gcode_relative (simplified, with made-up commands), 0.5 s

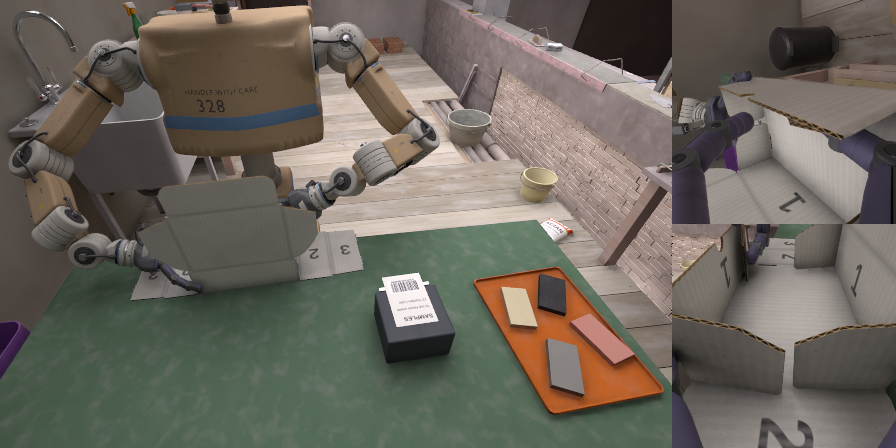R 375 -101 30, -7 95 -32, 100 7 -1, 126, tips 0 -80 142, 0 88 136. L 314 52 63, -11 -84 -53, 5 53 -84, 46, tips 0 31 146, 0 -31 147. Base. Camera 958 189 615, -75 3 -66, 9 99 -5

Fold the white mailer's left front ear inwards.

T1 G91 G1 X-0.2 Y-0.5 Z0.0
T2 G91 G1 X27.3 Y30.5 Z2.6 A-0.3 B-0.1 C5.8 S44.1
